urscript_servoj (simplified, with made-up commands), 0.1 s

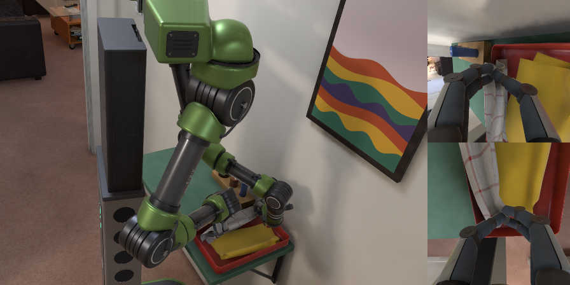R joints -33 -39 119 43 -60 91, 208 -61 900, 18 11 -98, 23 -97 -7, 0, tips 0 3 142, 12 14 146, -12 18 144. L joints -50 13 70 -12 -84 145, 404 -14 890, 7 74 -67, 16 -67 -72, 0, tips 0 -4 142, 12 -17 144, -12 -17 146. Torso joints 782. Base. Camera -227 -966 1929, 32 77 -56, 94 -30 13
right: servoj([-0.5813, -0.6840, 2.0835, 0.7546, -1.0494, 1.5811])
right: rq_move(255)
right: set_thumb([0.000, 0.003, 0.142])
right: set_index([0.012, 0.014, 0.146])
right: set_middle([-0.012, 0.018, 0.144])
left: servoj([-0.8698, 0.2322, 1.2261, -0.2084, -1.4588, 2.5349])
left: rq_move(255)
left: set_thumb([0.000, -0.004, 0.142])
left: set_index([0.012, -0.017, 0.144])
left: set_middle([-0.012, -0.017, 0.146])
set_torso([0.782])
set_base([0.000, 0.000, 0.0000])

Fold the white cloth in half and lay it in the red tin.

right: servoj([-0.4292, -0.6467, 2.0208, 0.7492, -1.1841, 1.4923])
right: set_thumb([0.000, 0.014, 0.136])
right: set_index([0.012, 0.002, 0.142])
right: set_middle([-0.012, 0.015, 0.143])
left: servoj([-0.8664, 0.2229, 1.2142, -0.1553, -1.3203, 2.5501])
left: set_thumb([0.000, -0.014, 0.136])
left: set_index([0.012, -0.011, 0.142])
left: set_middle([-0.012, -0.004, 0.142])
